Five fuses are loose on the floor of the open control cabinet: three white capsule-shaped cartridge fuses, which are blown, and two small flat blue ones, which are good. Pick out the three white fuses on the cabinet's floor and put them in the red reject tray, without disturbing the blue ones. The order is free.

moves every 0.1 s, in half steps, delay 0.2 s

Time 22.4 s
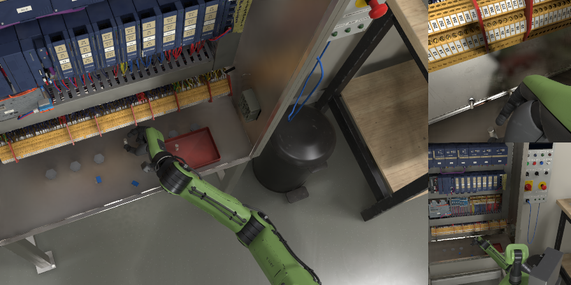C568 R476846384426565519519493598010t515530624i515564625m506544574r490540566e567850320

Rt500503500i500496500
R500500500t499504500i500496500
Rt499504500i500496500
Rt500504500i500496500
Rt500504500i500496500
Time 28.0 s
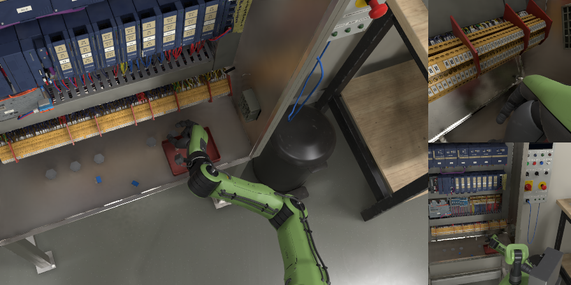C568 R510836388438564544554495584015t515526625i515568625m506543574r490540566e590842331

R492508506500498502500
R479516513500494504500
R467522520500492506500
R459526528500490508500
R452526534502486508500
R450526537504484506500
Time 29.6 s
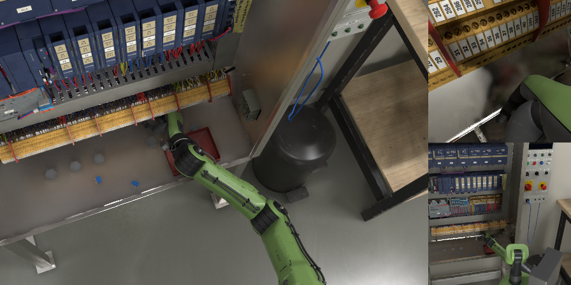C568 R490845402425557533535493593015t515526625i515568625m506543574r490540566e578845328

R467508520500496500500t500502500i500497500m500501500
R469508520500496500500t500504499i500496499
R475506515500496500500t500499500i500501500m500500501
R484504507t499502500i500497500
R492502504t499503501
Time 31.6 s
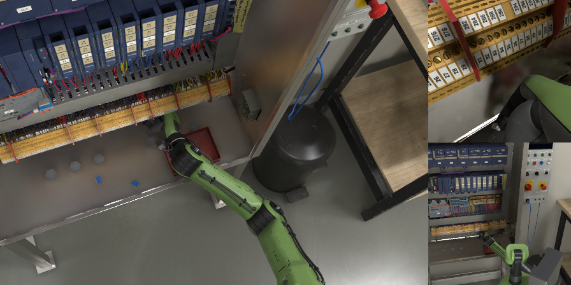C568 R488842401424557532534493594000t515538624i516558625m507544568r490540560e575845327

hold
Ri501492497m500500497
R506500494498502500500r500501499
R521500487496506500500
R535498480494512502500m500501498r500501499
R547496474492516502500
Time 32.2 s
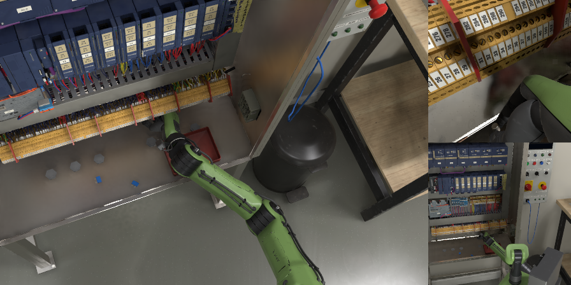C568 R488842400425558532535494593000t515538624i516558625m507544564r490542557e577845327

R558492469492520500500
R570484468494524496500
R578476466496524494500
R580472466501524490500
R576478466503522488500
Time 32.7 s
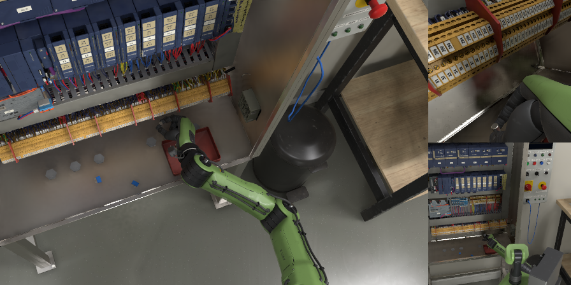C568 R504840393432560542551499586000t515538624i516558625m507545562r490543556e589843330

R570488462503518488500
R554506459501512490500
R532524460496506494500
R518536469494502498500
R509540480496498500500
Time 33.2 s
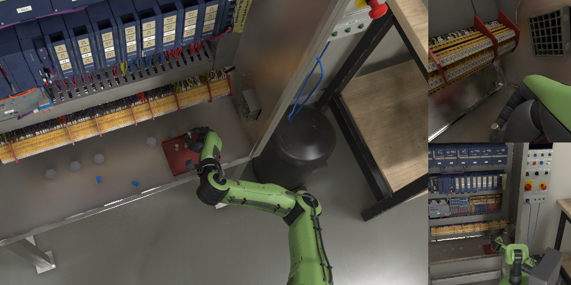C568 R522838384445565552564493577000t515538624i516558625m507545562r490543556e601838332

R505534490
R504524496498498500500
R502516498
hold
hold
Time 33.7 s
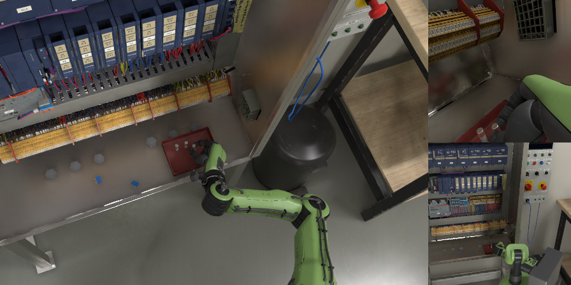C568 R525846380444566550563495577000t515538624i516558625m507545562r490543556e606839330

hold
Rt501506498i501494498
Rt500502500i500498500
Rt500499500i500501500
R500498500t500498500i500502500
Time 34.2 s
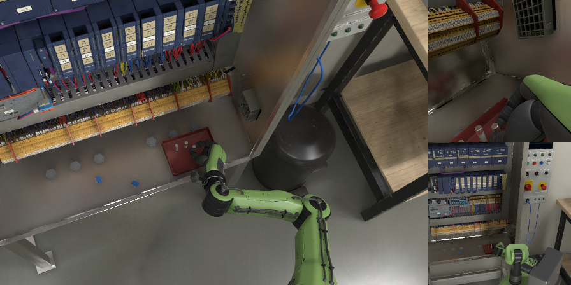C568 R525846380444567550563495578000t515537624i516558625m507545562r490543556e606839330

R502490498500502500500t500497500i500503500
R504478494500506500500t500496500i500504500
R507466490502508500500t500491500i499507500m500499505r500499504
R509456486502508500500t500495500i499502500m500499504r500499505
R511450479504504500500t500489500i499509500m500499507r500499505
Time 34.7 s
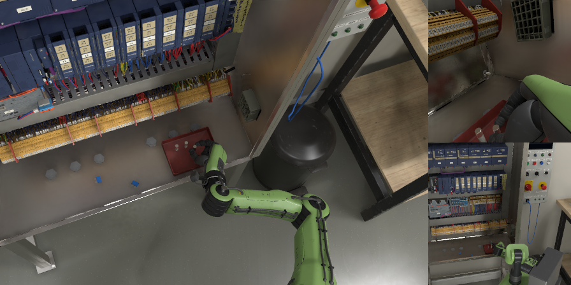C568 R526843379446567551565495576006t515533624i516563625m507545563r490542556e604838331

R511448473508502500500t500488500i500511500m499500504r500499505
R510454468508498500500i500510500r500499505
R508462468508494500500m500500505
R506470470508492500500
R503478474508492500500t500499500m500500503
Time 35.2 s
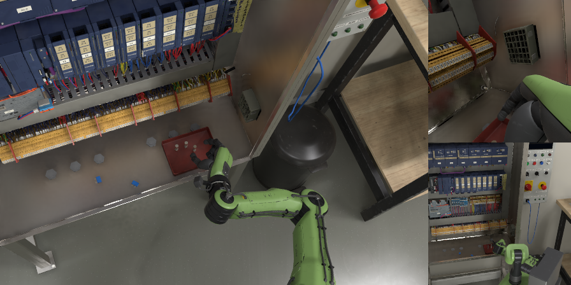C568 R528831372446563556566491574027t515518624i515576625m506544570r490540565e603834334

R501488486
R500496496
hold
hold
hold
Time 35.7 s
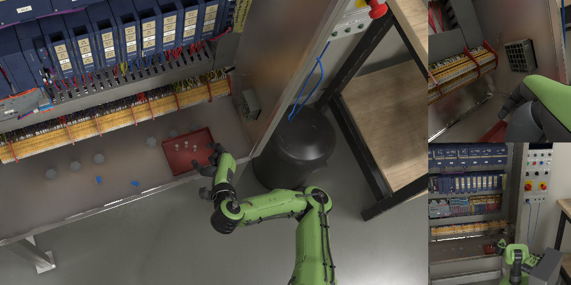C568 R529827368444561556563488577029t515517624i515577625m506543574r490540566e605833335

hold
hold
hold
hold
hold
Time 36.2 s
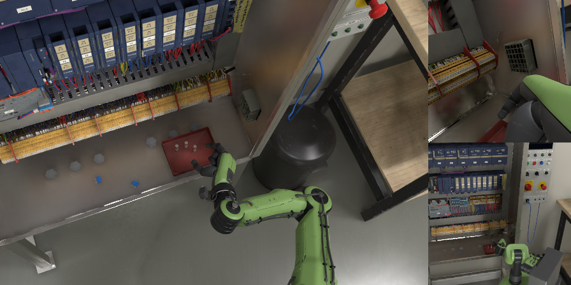C568 R529827368444561556563488577029t515517624i515577625m506543574r490540566e605833334

hold
hold
hold
hold
hold
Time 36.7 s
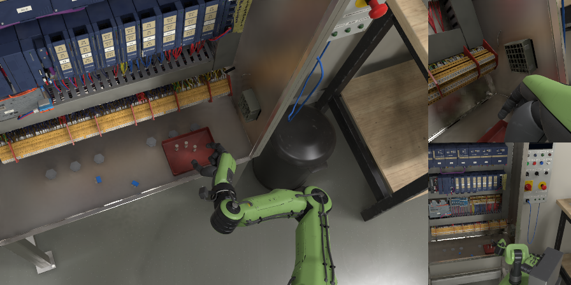C568 R529827368444561556563488577029t515517624i515577625m506543574r490540566e605833334

done
